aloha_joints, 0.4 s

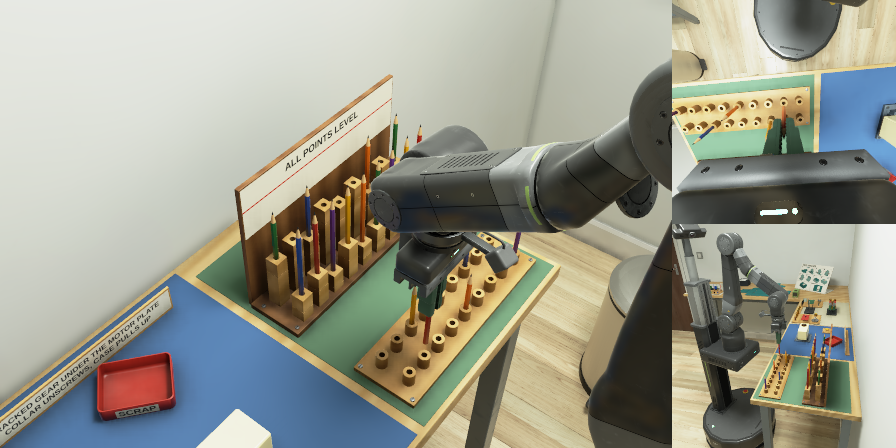R joints -6 16 109 0 55 -8, 404 -30 132, 0 1 -100, -23 97 0, 6. Torso joints 456. Base. Camera -34 456 890, 57 -44 -69, -61 -79 -1
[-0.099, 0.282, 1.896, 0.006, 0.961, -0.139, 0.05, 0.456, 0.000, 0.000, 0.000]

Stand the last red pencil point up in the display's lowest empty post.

[-0.063, 0.275, 1.644, 0.006, 1.222, -0.174, 0.00, 0.456, 0.000, 0.000, 0.000]
